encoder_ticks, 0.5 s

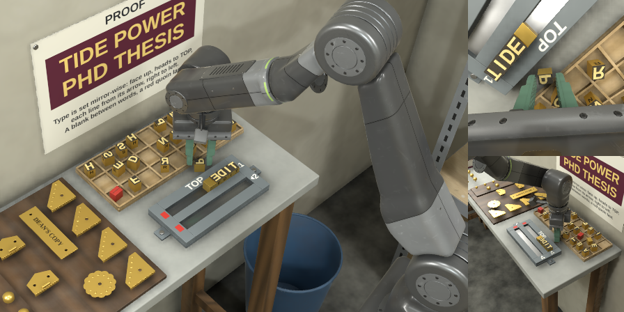R joints -7 40 82 0 58 57, 583 -3 28, 0 0 -100, 77 64 0, 28. Torso joints 407. Camera -40 883 1149, 37 -60 -71, -80 -59 8
1971,2507,2981,2049,2703,2695,28,407

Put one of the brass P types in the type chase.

1971,2505,2981,2049,2705,2695,0,407
